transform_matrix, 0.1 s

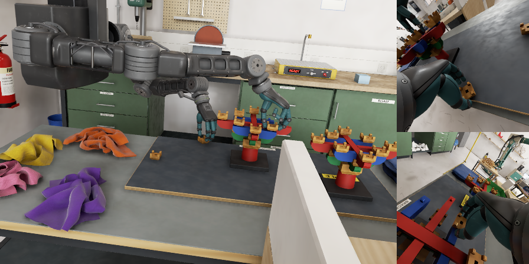R 743 57 187, -2 3 -100, 98 21 -1, 34, tips 15 19 124, 24 68 126, 7 68 126, -10 43 56. L 462 224 43, 0 0 -100, -73 68 0, 51, tips 15 -13 125, 23 -80 126, 7 -79 125, -10 -40 66. Base. Camera 783 -1106 549, -24 91 -34, 96 28 7
right matrix: -0.208 0.978 -0.017 0.743 0.978 0.208 0.033 0.057 0.036 -0.010 -0.999 0.187; gripper: 0.034; thumb: 0.015 0.019 0.124; index: 0.024 0.068 0.126; middle: 0.007 0.068 0.126; ring: -0.010 0.043 0.056
left matrix: -0.679 -0.734 0.005 0.462 -0.734 0.679 0.001 0.224 -0.004 -0.003 -1.000 0.043; gripper: 0.051; thumb: 0.015 -0.013 0.125; index: 0.023 -0.080 0.126; middle: 0.007 -0.079 0.125; ring: -0.010 -0.040 0.066
base: 0.000 0.000 0.000

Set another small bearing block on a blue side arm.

right matrix: -0.208 0.978 -0.018 0.743 0.978 0.208 0.033 0.057 0.036 -0.011 -0.999 0.188; gripper: 0.043; thumb: 0.015 0.014 0.124; index: 0.024 0.075 0.126; middle: 0.007 0.075 0.126
left matrix: -0.678 -0.735 0.005 0.461 -0.735 0.678 0.001 0.223 -0.004 -0.003 -1.000 0.030; gripper: 0.032; thumb: 0.015 -0.023 0.125; index: 0.023 -0.068 0.126; middle: 0.007 -0.067 0.125; ring: -0.010 -0.040 0.065
